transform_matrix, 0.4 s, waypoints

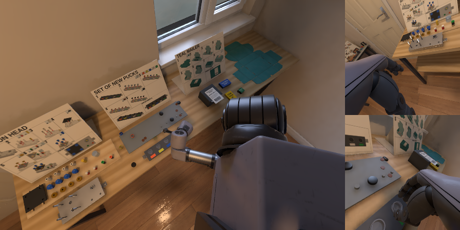R 200 -369 47, 12 -8 -99, -31 -95 4, 26, tips 15 27 124, 22 69 125, 5 68 125, -11 40 66, -27 38 60. L 320 309 187, 0 0 -100, -100 0 0, 96, tips 15 12 123, 26 -105 124, 5 -106 125, -16 -106 122, -40 -102 103. Base. Camera 176 -61 865, 11 -43 -89, -97 -25 0
right matrix: 0.942 -0.314 0.123 0.200 -0.305 -0.949 -0.081 -0.369 0.142 0.039 -0.989 0.047; gripper: 0.026; thumb: 0.015 0.027 0.124; index: 0.022 0.069 0.125; middle: 0.005 0.068 0.125; ring: -0.011 0.040 0.066; little: -0.027 0.038 0.060
left matrix: 0.001 -1.000 0.000 0.320 -1.000 -0.001 0.000 0.309 0.000 0.000 -1.000 0.187; gripper: 0.096; thumb: 0.015 0.012 0.123; index: 0.026 -0.105 0.124; middle: 0.005 -0.106 0.125; ring: -0.016 -0.106 0.122; little: -0.040 -0.102 0.103
base: 0.000 0.000 0.000

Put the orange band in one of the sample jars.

right matrix: 0.964 0.250 0.089 0.281 0.255 -0.965 -0.056 -0.340 0.072 0.076 -0.994 0.051; gripper: 0.025; index: 0.023 0.067 0.125; middle: 0.005 0.066 0.125; little: -0.027 0.037 0.060
left matrix: 0.001 -1.000 0.000 0.320 -1.000 -0.001 0.000 0.310 0.000 0.000 -1.000 0.187
